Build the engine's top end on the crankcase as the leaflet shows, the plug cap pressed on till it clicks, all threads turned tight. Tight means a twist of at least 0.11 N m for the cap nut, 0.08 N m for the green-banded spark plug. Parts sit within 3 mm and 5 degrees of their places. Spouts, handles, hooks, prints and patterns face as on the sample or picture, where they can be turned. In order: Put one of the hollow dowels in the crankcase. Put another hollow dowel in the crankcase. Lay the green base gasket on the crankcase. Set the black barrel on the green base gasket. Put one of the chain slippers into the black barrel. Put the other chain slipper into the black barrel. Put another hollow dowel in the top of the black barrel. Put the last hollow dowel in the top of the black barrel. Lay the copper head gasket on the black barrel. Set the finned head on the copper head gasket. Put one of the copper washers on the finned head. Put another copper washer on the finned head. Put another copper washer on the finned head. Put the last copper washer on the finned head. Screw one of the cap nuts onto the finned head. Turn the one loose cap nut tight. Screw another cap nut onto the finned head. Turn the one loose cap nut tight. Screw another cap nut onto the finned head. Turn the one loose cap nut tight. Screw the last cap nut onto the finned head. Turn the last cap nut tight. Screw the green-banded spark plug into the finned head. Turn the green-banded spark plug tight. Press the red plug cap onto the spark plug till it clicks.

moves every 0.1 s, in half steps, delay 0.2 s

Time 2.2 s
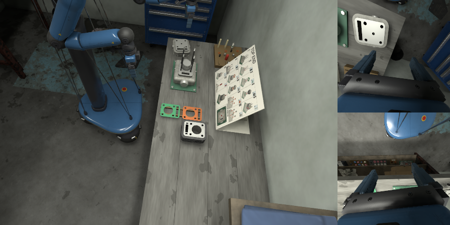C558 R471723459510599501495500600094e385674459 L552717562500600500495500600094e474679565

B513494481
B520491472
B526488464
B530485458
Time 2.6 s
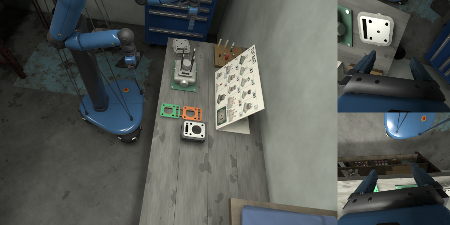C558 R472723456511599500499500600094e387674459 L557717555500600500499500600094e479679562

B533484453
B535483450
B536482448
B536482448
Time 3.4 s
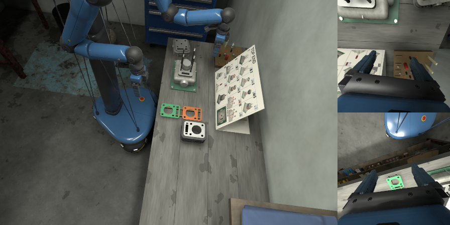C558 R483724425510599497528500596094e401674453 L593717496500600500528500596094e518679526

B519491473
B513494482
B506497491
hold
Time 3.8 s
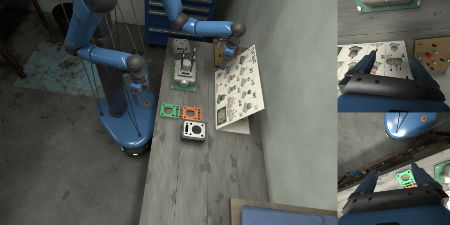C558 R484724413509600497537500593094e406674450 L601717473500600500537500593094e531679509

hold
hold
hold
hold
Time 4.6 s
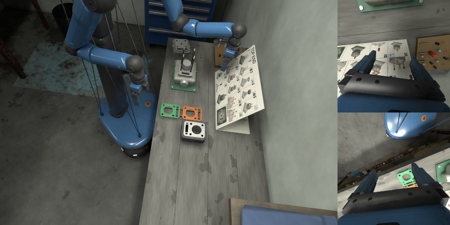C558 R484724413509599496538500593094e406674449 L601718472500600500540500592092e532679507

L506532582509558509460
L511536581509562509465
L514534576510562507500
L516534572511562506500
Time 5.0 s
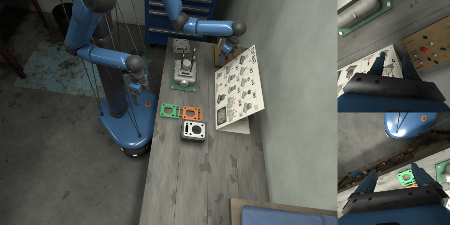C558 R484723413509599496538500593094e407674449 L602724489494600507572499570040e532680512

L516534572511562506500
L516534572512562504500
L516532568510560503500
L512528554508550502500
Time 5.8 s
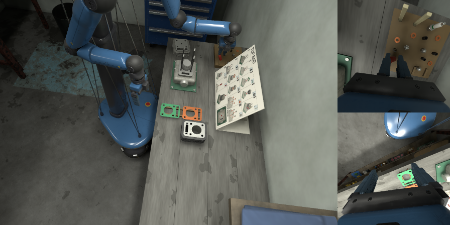C558 R484723413509599496538500593094e406674449 L609737516501597523600500495021e530682519

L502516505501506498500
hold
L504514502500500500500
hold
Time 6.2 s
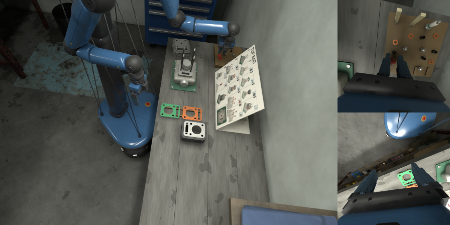C558 R483723413510599496538500593094e406674449 L608737517503597525599500487021e529682519

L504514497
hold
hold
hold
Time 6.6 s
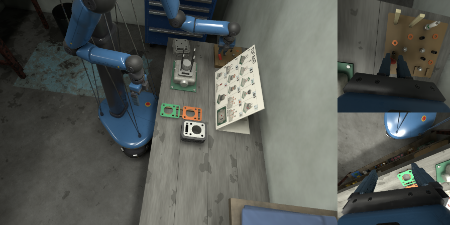C558 R483723413510599496538500593094e406674449 L609737517503597525599500487021e529682519

L506512492
L511510488
L515510485
L515510485
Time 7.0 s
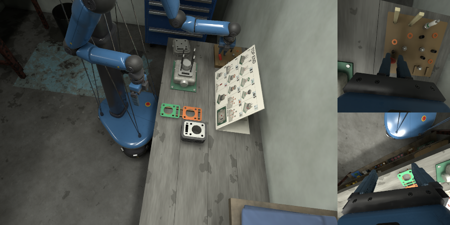C558 R483723413510599496538500593094e406674449 L609737516503597525599500487021e530682519

L511508488
L507504490
L503496495
L501486498
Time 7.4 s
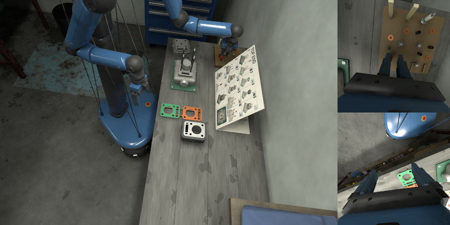C558 R484724413509599496538500593094e406674449 L612737513503597525599500487021e533680518

L500472500
L499468497
L498480499
hold
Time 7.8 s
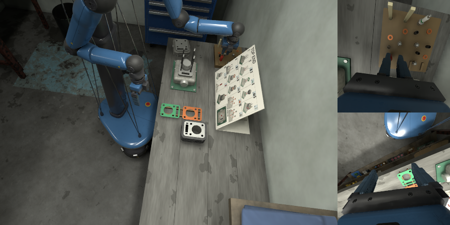C558 R484723413509599496538500593094e407675449 L613733513503597525599500487021e533680517

hold
hold
L498502504500516500497
L494506506500536500500
L490506510500550500500
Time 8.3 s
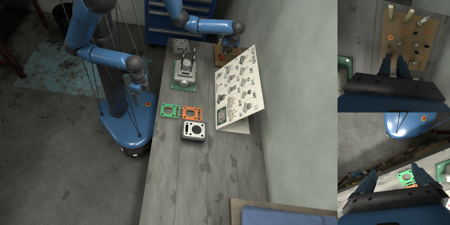C558 R484723413509599496538500593094e406674449 L613732513503597525599500487021e533680517

L487504511500558500500
L487502511500562500500
L487500511500562500500
L490500510500562500500
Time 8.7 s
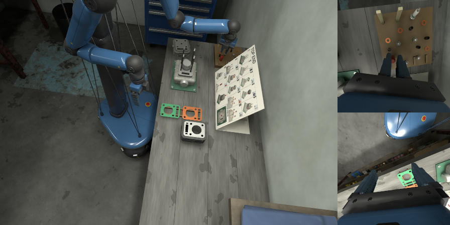C558 R484723413509599496538500593094e407674449 L611733515511597522589500454018e526683520

L491502509500564500500
L490506506500562500500
L490512506500560500500
L493514505500550500500
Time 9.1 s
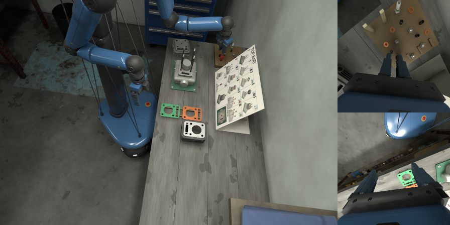C558 R484723413509599496538500593094e407674449 L608733517520597514557500418018e518686523

L495514504500536500500
L498510504500524500500
L498508504500516500500
L499506502500510500500
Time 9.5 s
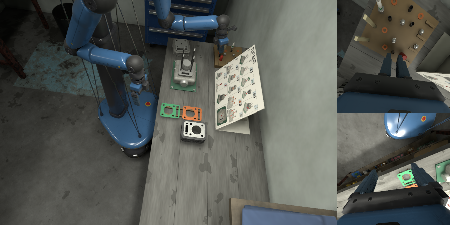C558 R484723413509599496538500593094e407674449 L607736518524597506523500403018e514688525

L498502499500506500500
L500500500
L500500500
hold
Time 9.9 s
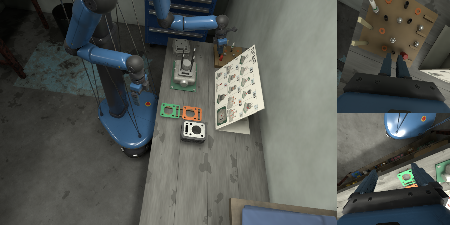C558 R484723413509599496538500593094e406674449 L607737519524597503514500401018e513688525

hold
L500516500
L497532501
L497534501
L499528502
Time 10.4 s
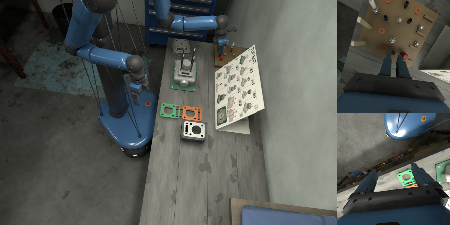C558 R484723413509599496538500593094e406674449 L607738519525597503514500401018e513688525

L500520500501500498500
L500516500
L500508500
hold
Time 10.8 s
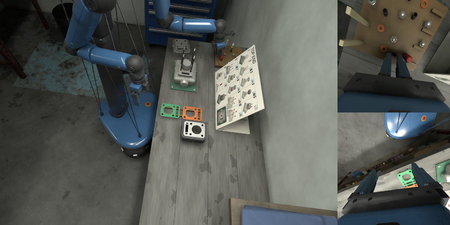C558 R484723413509599496538500593094e406674449 L606745519525597504514500401018e512688525

hold
L500498500500500500483
hold
L500500500
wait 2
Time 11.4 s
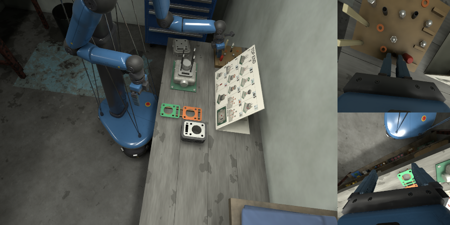C558 R484723413509599496538500593094e406674449 L606746519525597504514500401018e512688525

hold
hold
hold
L488478498502502501500
L472456494502504501500
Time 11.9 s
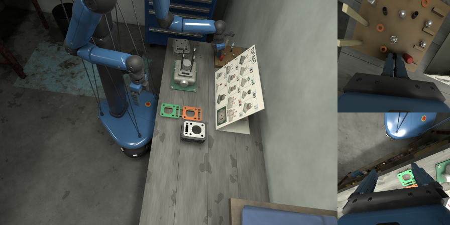C558 R484723413509599496538500593094e406674449 L606746519525597504514500401010e512688525

L446450482502508501500
L425452471502512501500
L415454464502514501500
L414456461500514500500
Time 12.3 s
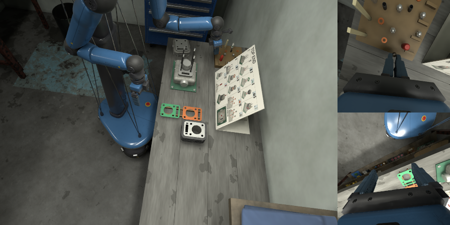C558 R484723413509599496538500593094e406674449 L598737516525597504510502400010e506689525

L414456461499514502500
L414456461499514502500
L416458457499514502500
L422462456499514502500
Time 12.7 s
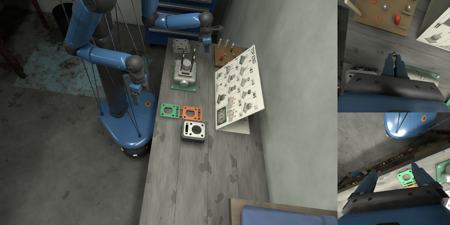C558 R484723413509599496538500593094e406674449 L579727508525597502499502400010e491690528

L435472461497512501500
L453482470497508501500
L475492484
L494498494499502502500
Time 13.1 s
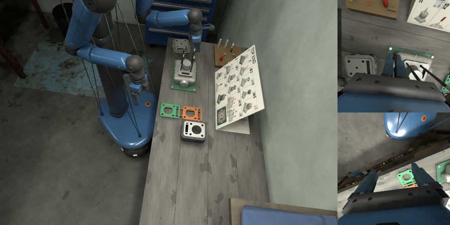C558 R484723413509599496538500593094e406674449 L563720500525597499490501401010e481689533

hold
hold
R500498500
R500490500e500490500 L498490499e497490501
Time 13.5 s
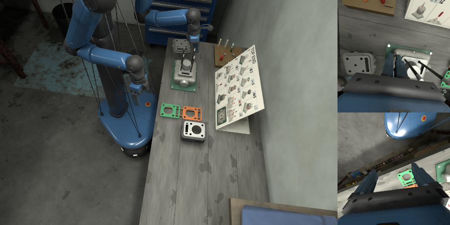C558 R484723413509599496538500593094e406674449 L561719498524597498489501401010e480689534

R500474500e500474500 L498474499e497472501
R500460500e500460500 L500458500e500460500
R500452500e500458500 L500452500e500458500
R500452500e500458500 L500454500e500458500
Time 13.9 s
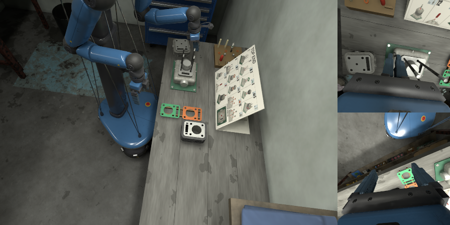C558 R484719413509599496538500593094e407672449 L561715498525597498488501401010e480686534

R500460500e500458500 L500460500e497458501
R500476500e499466502 L500474500e497466501
hold
hold
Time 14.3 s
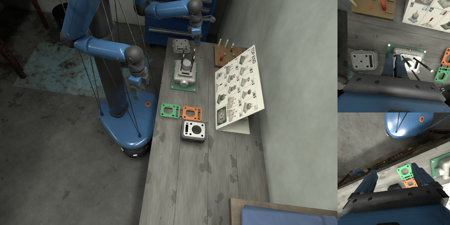C558 R484710413510599496538500593094e407662449 L561706498525597498488501401010e480676534

R500498500
hold
hold
L476490489
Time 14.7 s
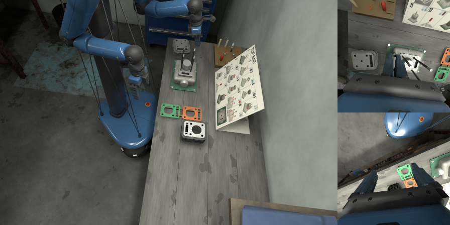C558 R484710413509599496538500593094e407661449 L561705498524597498488501401010e479675534

L451480478
L432474470498500499500
L423470466
L435476469
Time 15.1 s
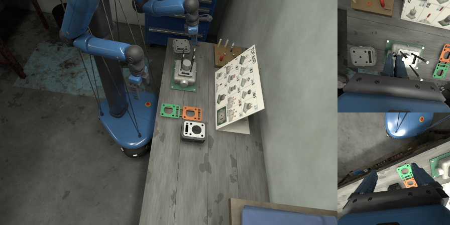C558 R484710413509599496538500593094e407661449 L554702495525597498489501401010e478674537

L451484478
L467492485
L481498490
L488502493
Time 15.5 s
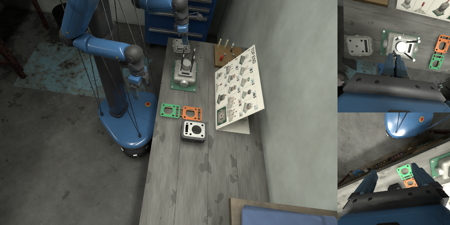C558 R484709413509599496538500593094e407661449 L541698490525597497488500401010e476673545

L491502495
hold
hold
L500500500
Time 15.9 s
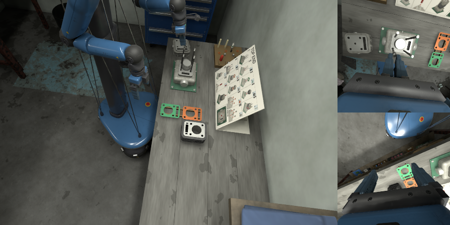C558 R484709413509599496538500593094e407661449 L538698488525597497489500401010e477672547

hold
L500502500
L500512500
L500522500
L500522500
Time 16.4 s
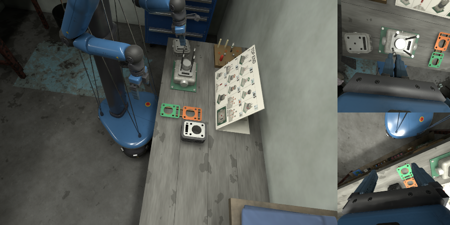C558 R484709413509599496538500593094e407661449 L538699488525597497489500401010e477672547

L500516500
L500508500
hold
hold
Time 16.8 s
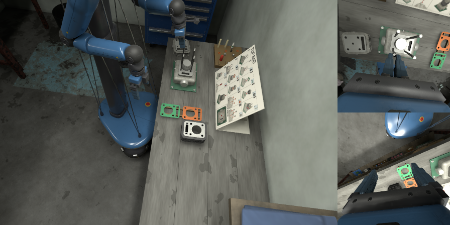C558 R484709413509599496538500593094e407661449 L538703488525597497488500401010e476672548

L500524500
L500548500
L500562500
L500566500
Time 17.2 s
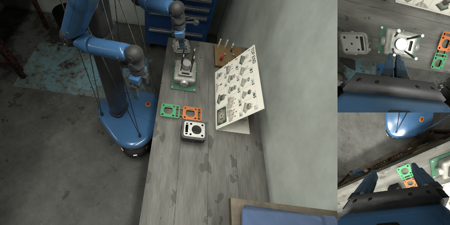C558 R484709413509599496538500593094e407661449 L538706488525597497488500401010e475671549

L500568500
L500572500
L500570500
L500560500
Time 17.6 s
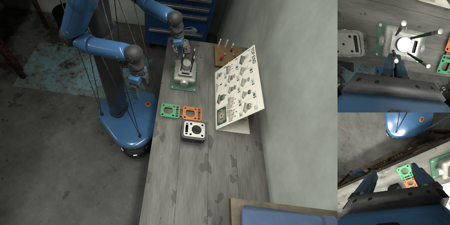C558 R483709413510599496538500593094e407660449 L538719488526596497489500401010e474670552

L502544501
L502528501
L500522500
L500530500
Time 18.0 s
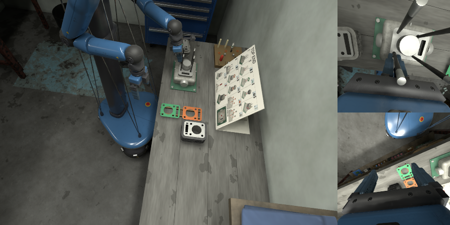C558 R484709413509599496538500593094e407661449 L538730488525597497489500401010e473670552

L500534500
L500532500
L500522500
hold
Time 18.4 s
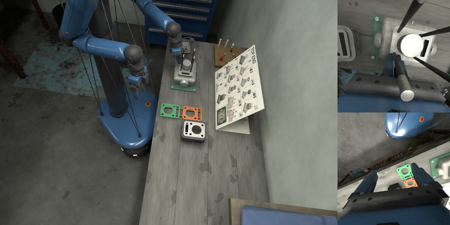C558 R483709413510599496538500593094e406660449 L538735488526596497489500401010e473670552

hold
L500508500501500503510
L500502500501500503504
L500486500
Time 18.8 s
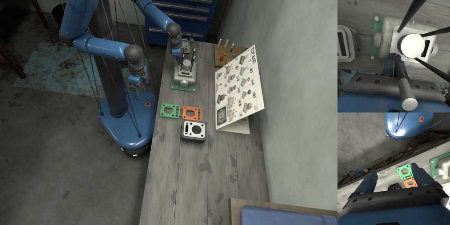C558 R483709413510599496538500593094e407660449 L538735488526596497489500401010e473670552

L500472500
L500476500
hold
hold
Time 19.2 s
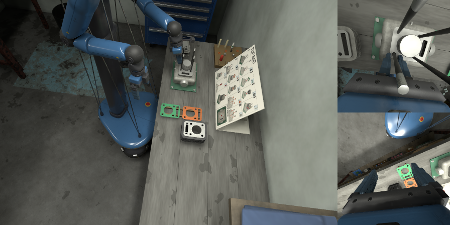C558 R484709413509599496538500593094e407661449 L539732488525597497489500401014e473670552

L500500500500500500494
hold
hold
L500506500
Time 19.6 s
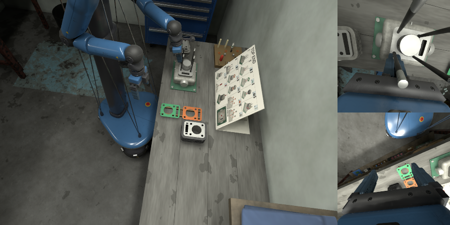C558 R484709413509599496538500593094e407661449 L538731488525597497489500401008e473670552

L500514500
L502520501
L502526501
L502530501
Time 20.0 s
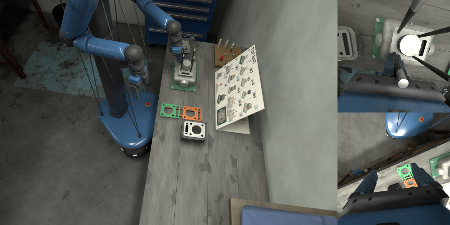C558 R483709413510599496538500593094e407660449 L538732488526596497489500401008e473670552

L502530501
hold
L502522501
hold
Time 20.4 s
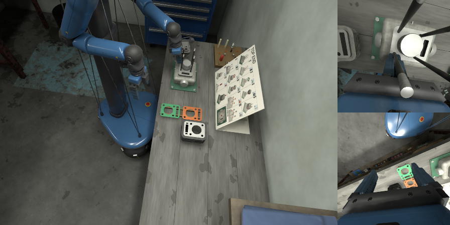C558 R483709413510599496538500593094e406660449 L538734488527596497489500401008e473670552

hold
L502514501502500505508
L502506501
L502504501
hold
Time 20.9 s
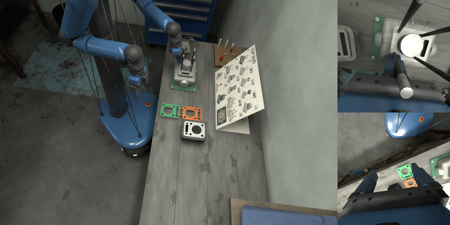C558 R483709413510599496538500593094e407661449 L538734488526596497489500401008e473670552

hold
L498498499
hold
hold
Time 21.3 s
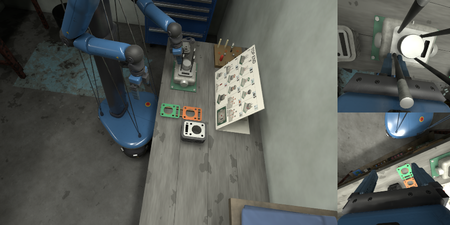C558 R484709413509599496538500593094e407661449 L539734488525597498489500401016e473670551

hold
L483486514493504501505
L471472530487506502500
L489470542484504505500
